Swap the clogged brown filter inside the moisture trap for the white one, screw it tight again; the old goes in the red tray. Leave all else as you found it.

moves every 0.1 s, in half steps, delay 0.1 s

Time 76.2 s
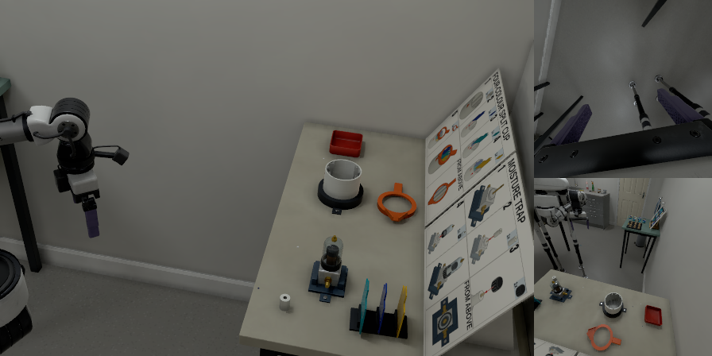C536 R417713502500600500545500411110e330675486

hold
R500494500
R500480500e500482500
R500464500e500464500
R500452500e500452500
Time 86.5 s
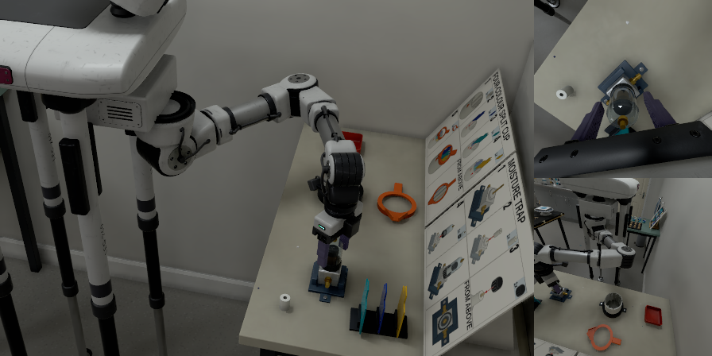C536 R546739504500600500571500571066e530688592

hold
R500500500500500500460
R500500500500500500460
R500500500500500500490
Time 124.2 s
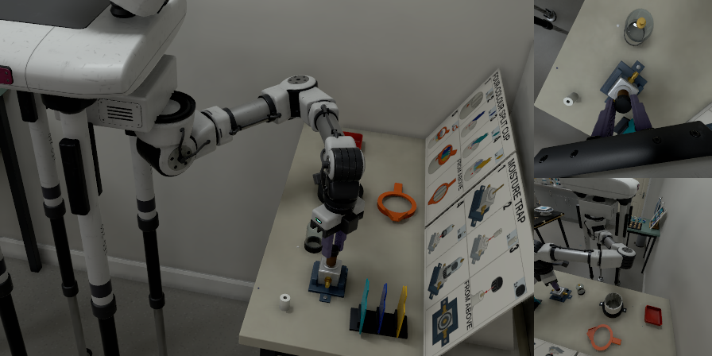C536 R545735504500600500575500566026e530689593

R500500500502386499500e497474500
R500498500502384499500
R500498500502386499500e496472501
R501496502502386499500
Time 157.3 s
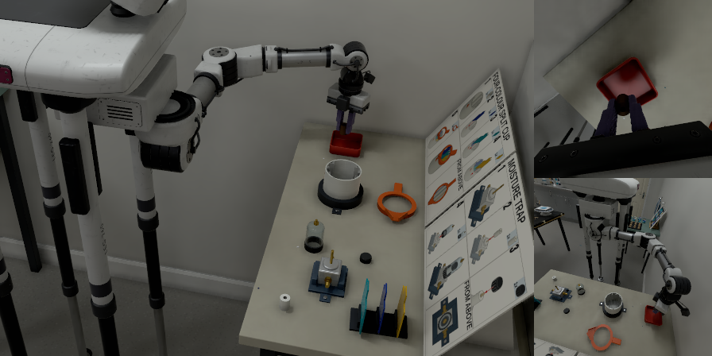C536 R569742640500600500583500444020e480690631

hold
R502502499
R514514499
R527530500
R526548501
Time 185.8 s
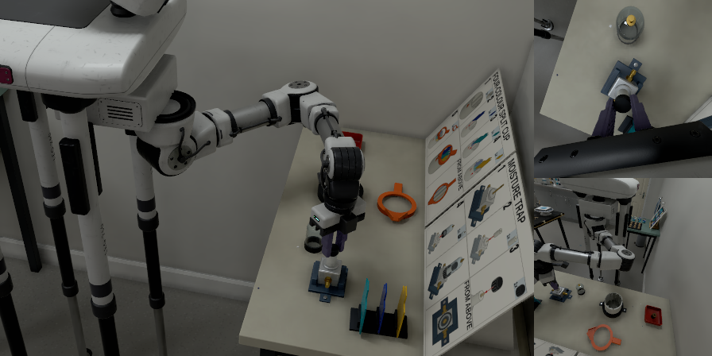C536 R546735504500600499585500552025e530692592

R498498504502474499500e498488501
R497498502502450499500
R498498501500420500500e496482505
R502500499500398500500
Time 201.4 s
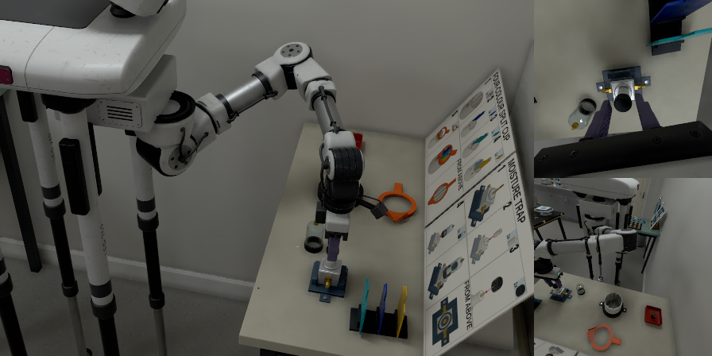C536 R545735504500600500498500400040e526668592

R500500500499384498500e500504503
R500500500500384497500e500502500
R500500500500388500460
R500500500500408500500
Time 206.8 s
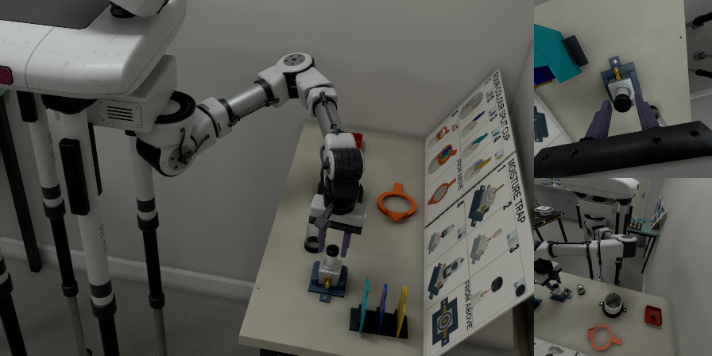C536 R545735504500600500402500520039e527674592

R500500500499386498500e489462495
R500500500500386500500e496484498
R500500500500384500500e502502499
R500500500500384500500
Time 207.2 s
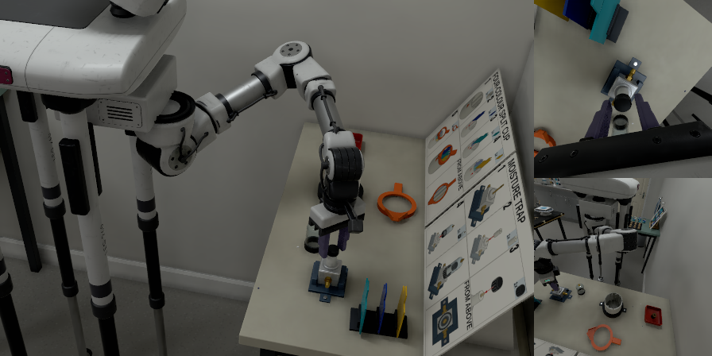C536 R545735504500600500413500451039e525668592

R500500500502386499500e502502499
R500500500500386500500
R500500500499386498500e498498501
R500500500500384497500e501506502
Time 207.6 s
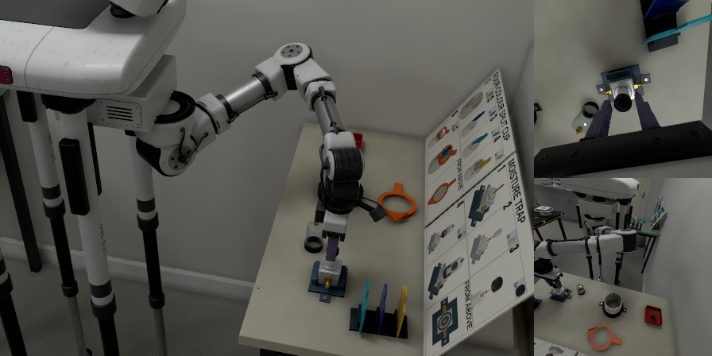C536 R545735504500600500488500401039e526668592

R499500498500384500500
R500500500500386500500
R501500502500390500461e500500500
R500500500499408498500
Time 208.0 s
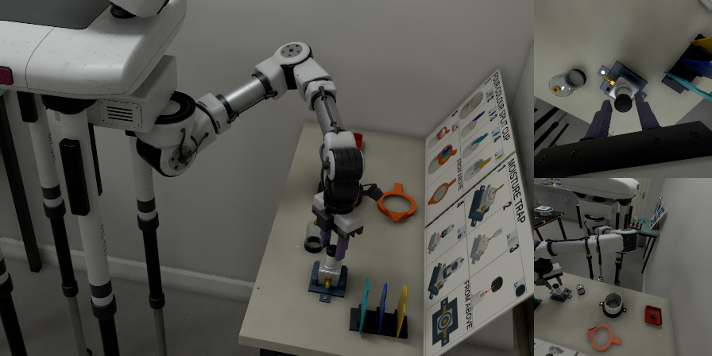C536 R546735504500600500565500424039e525667592

R500500500499436498500
R500500500500484500500
R499500498500530500500
R497500500501570502500
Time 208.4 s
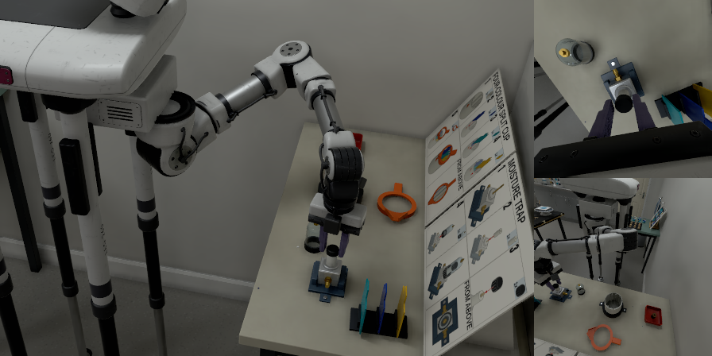C536 R546735504501600500591499459027e525667592

R497500500501594502500
R497500500501604502500e508530504
R497500500501606502500
R497500500501606502500e507526503
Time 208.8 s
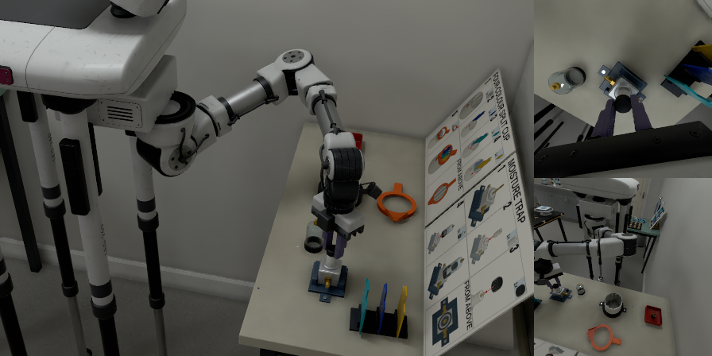C536 R546735504501600500554499416026e527673593

R497500500501608502500
R497500502501608502500
R497500502502606503500e508526497
R497500502502606503500
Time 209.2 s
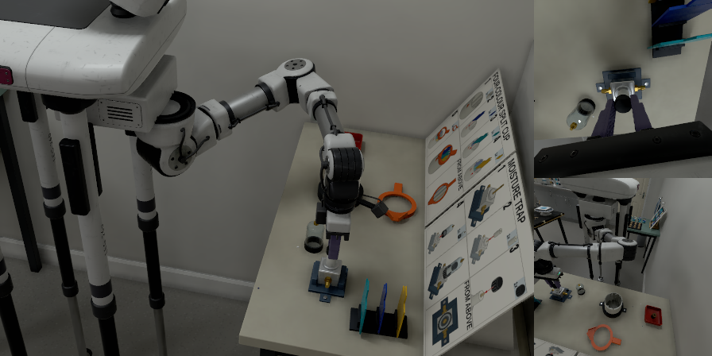C536 R546735504501600499482499402026e528679593

R497500502501606502500e505518496
R497500502501606502500
R497500502501606502500
R497500502501608502500e503518500
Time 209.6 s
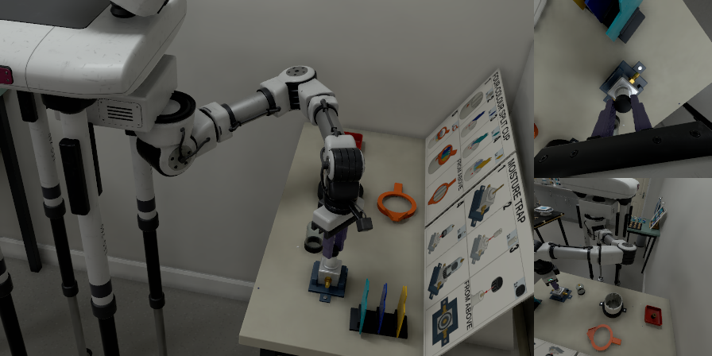C536 R546735504500600500420500440026e529684593

R497500502501608502500
R497500502501606502500
R498502504501606502500e504518495
R498502504501606502500
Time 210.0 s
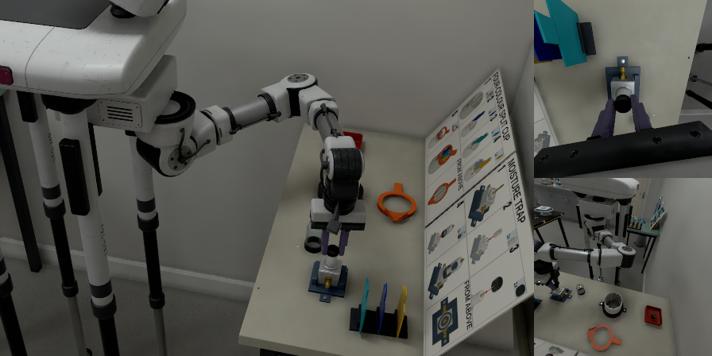C536 R546735504501600499401501511026e530688593

R500502503501604502500
R500502503501594502500e502514499
R500500503501582502500e499486498
R500500503501572502500e495468504
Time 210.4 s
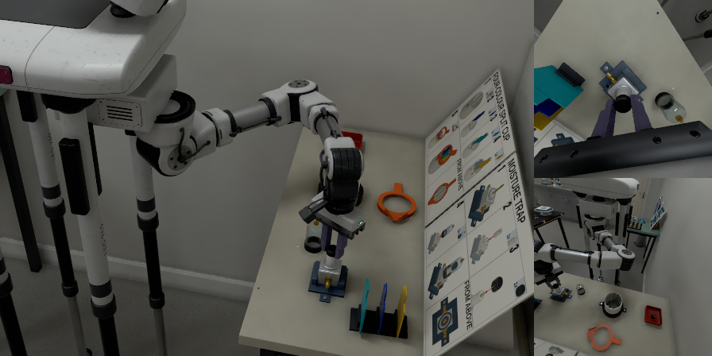C536 R546735504501600499432501573026e530692592

R500500503501564502500
R500500503503556500500
R500500503503552500500
R500500503503548500500e502504499
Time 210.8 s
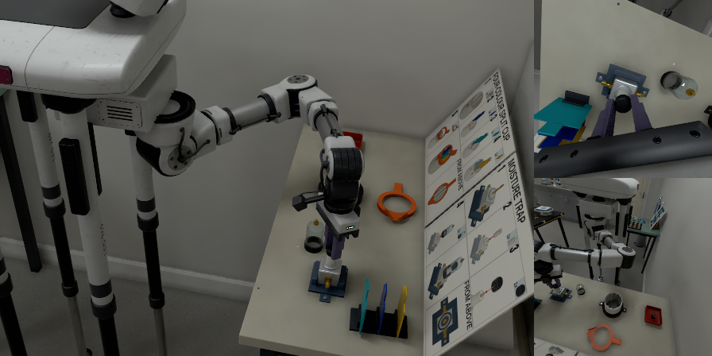C536 R545735504500600499471501596026e530689593

R500500503501542502500
R500500503501526502500
hold
hold
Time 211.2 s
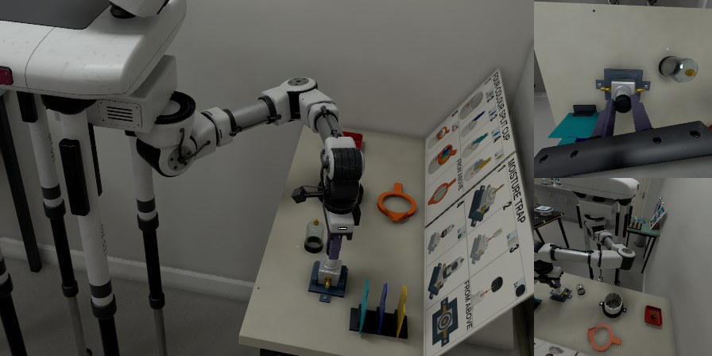C536 R545735504500600499496501600026e530690592

R498500501502504499524
hold
hold
hold
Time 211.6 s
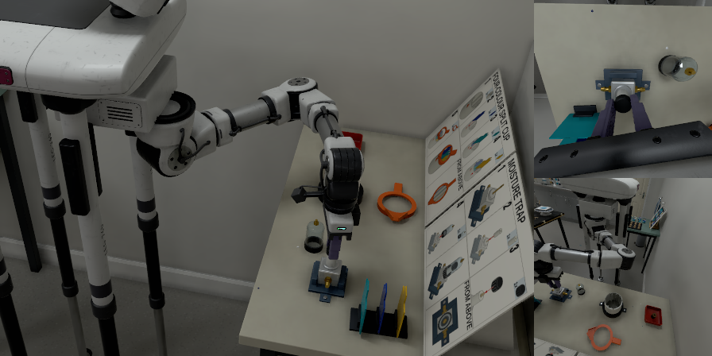C536 R545735504500600499498501600027e530690592

hold
hold
hold
hold
R500496500
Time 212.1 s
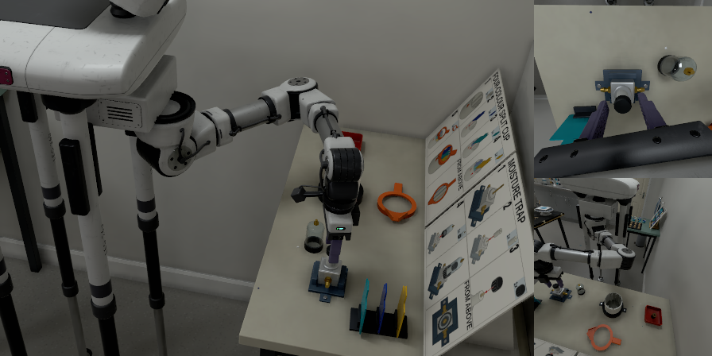C536 R545735504500600500499500600050e530690592

R500490500500496500500
R500484500500478500500
R501480502500454500500e497478502
R501476502500426500500e495470504
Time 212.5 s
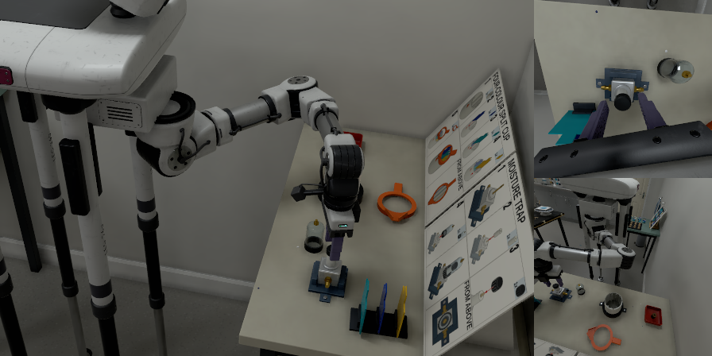C536 R545733504500600500489500599050e530689592

R501474504500404500500e492462503
R498474511500394500500e487460509
R497474520500390500500e480460520
R494480529500390500500e473464527
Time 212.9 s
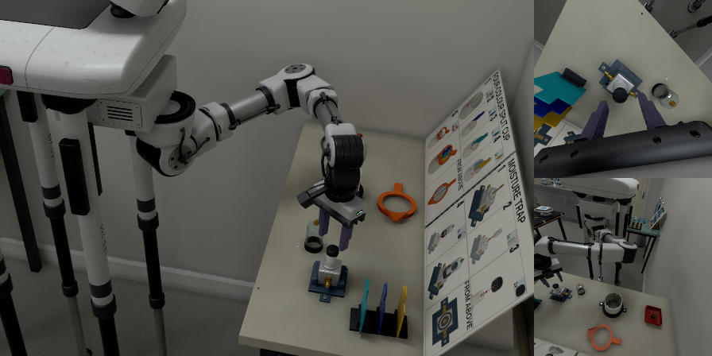C536 R545728506500600500428500570050e528682593

R493486532502390499500e471466528
R493492535502390499500e466464532
R493496537500392500500e462464533
R491498539499392498500e459468535
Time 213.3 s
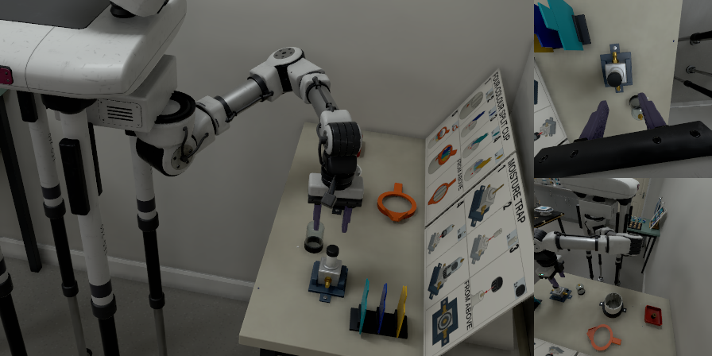C536 R544725512500600500400500498050e522674599

R492500540500392500516e458466530
R494500539500390500500e457464529
R493500537500390500500e464486529
R493500537500390500500e470502529
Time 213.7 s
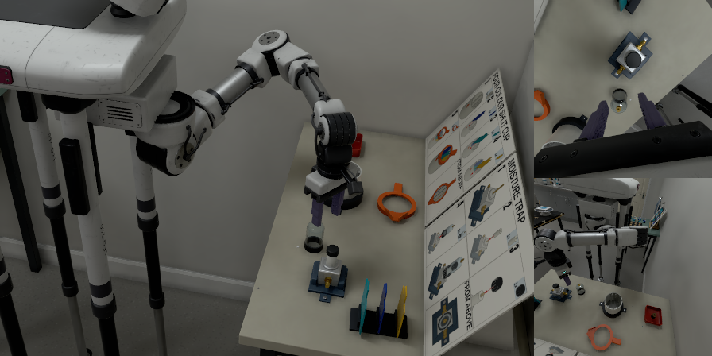C536 R542725521500600500431500428050e514667606

R493500537500392500500e464490526
R493502537500392500500e469502525
R493506535500392500500e470504524
R496512528500390500500e474500519
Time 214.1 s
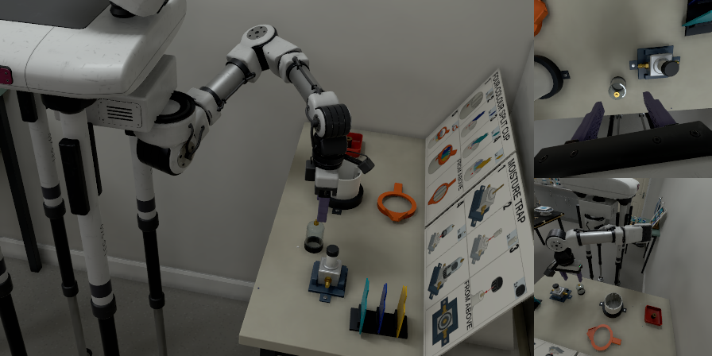C536 R541725528500600500502500400066e507666611

R496516522502390499500e483506515
R497518512502390499500
R497518507500394500500e495500504
R500516503500414500500e502512503
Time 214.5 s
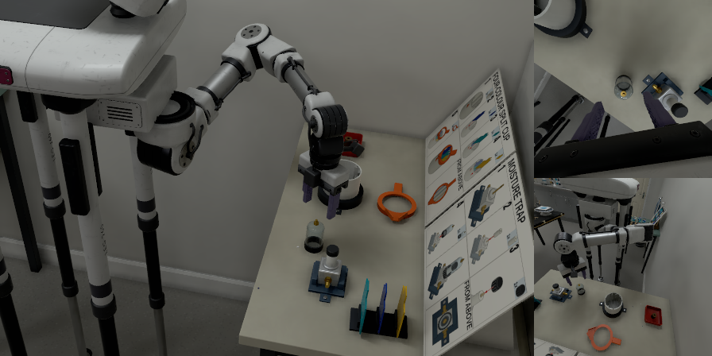C536 R540729532500600500572500431066e503667615

R501512502500436500500e504512502
R500508500500466500500
R500502500499488498500
hold
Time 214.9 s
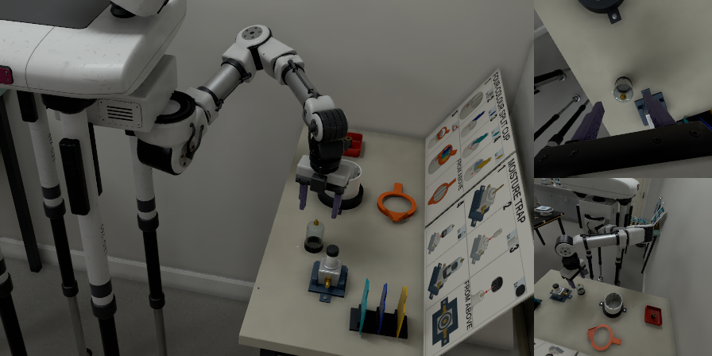C536 R540731533500600500593500463066e503668615

R500500500500500500500
hold
R499502498
R498518497
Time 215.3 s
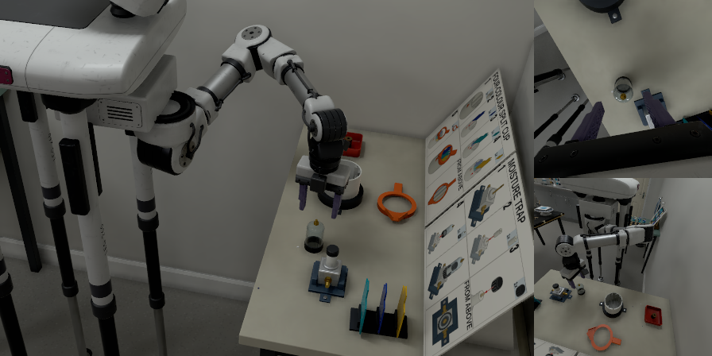C536 R540731533500600500593500464066e503668615

R497538492
R498552494
R499558496
R500560500
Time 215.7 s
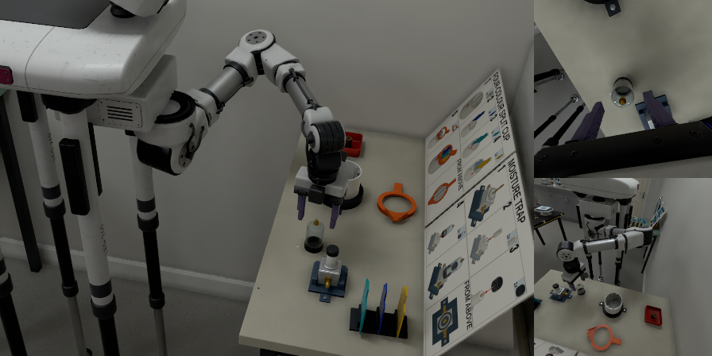C536 R539739531500600500593500464066e505671615

R500558500
R499552498e510518497
R499544498
R500526500
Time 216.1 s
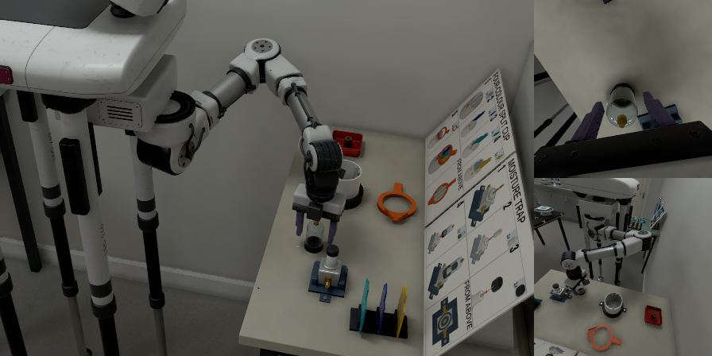C536 R539750531500600500593500464066e507676615

R500510500
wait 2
R500500500500500500460
R501500502500500500460
R500500500500500500460
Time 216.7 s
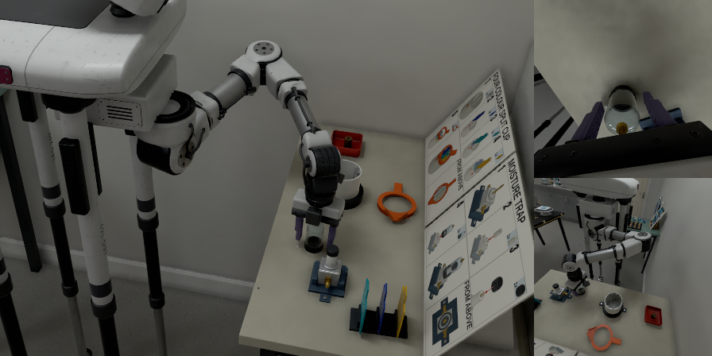C536 R539753531500600500593500464066e508678615

R500500500500500500460
R500500500500500500460
R500500500500500500490
R500488500500500500490
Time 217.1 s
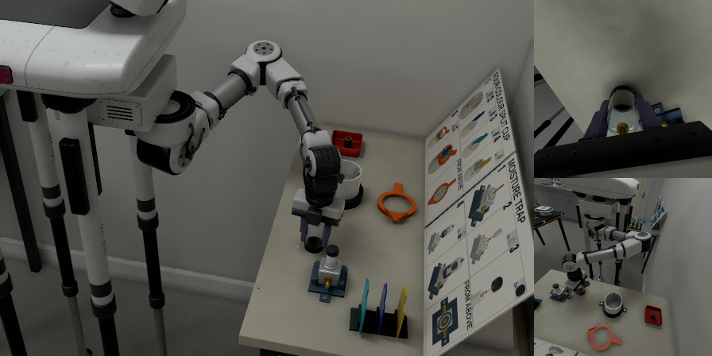C536 R539753531500600500593500464041e508678615

R500466500500500500490
R500436500500502500500
R500410500500504500500
R501398494500506500500e487450489
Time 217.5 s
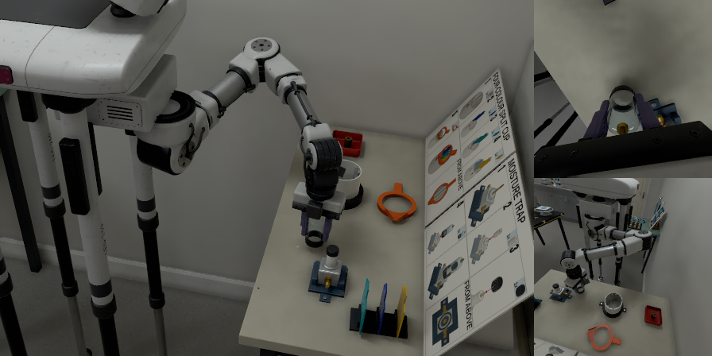C536 R539746531500600500593500463041e506675615

R503394483501510502500e499448481
R509412459501512502500e525458462
R516442427500512500500e554470441
R521474403500512500500e580500427
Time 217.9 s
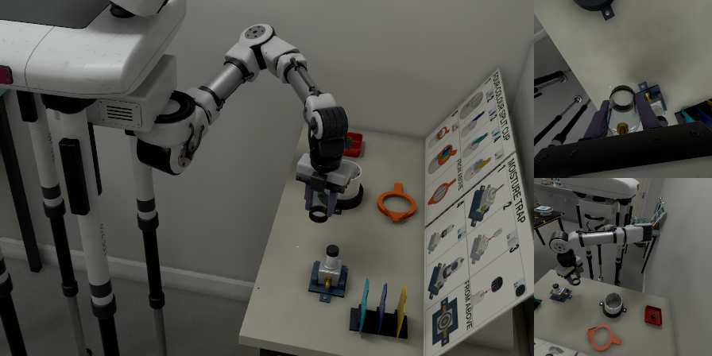C536 R540725527500600500591500457041e506665611

R522494398500512500500e589522418
R518510413500510500500e572524428
R513522439500508500500
R507522465
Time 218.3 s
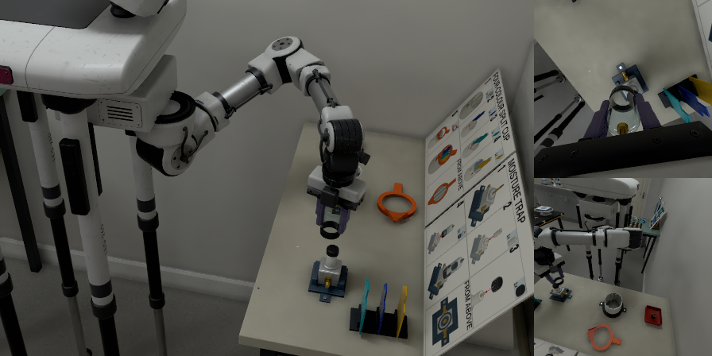C536 R544723508500600501587501450041e523667595

hold
hold
hold
hold
